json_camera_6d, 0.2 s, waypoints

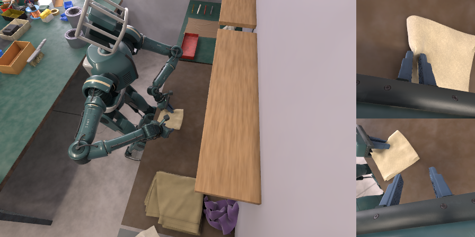R -58 51 1113, 38 -4 92, 82 49 -31, 50. L -42 -56 1365, 56 57 60, -17 79 -59, 12. Base. Camera 1929, 0 -53 -85
{"right": {"position": [-0.058, 0.051, 1.113], "rotation": [0.438, -0.871, -0.221, 0.815, 0.489, -0.310], "gripper": 0.050}, "left": {"position": [-0.042, -0.056, 1.365], "rotation": [0.811, -0.227, -0.539, -0.173, 0.787, -0.592], "gripper": 0.012}, "base": [0.000, 0.000, 0.000]}

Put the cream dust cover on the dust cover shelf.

{"right": {"position": [-0.057, 0.052, 1.113], "rotation": [0.439, -0.871, -0.220, 0.815, 0.489, -0.310], "gripper": 0.050}, "left": {"position": [-0.042, -0.056, 1.364], "rotation": [0.814, -0.224, -0.537, -0.173, 0.789, -0.590], "gripper": 0.008}, "base": [0.000, 0.000, 0.000]}
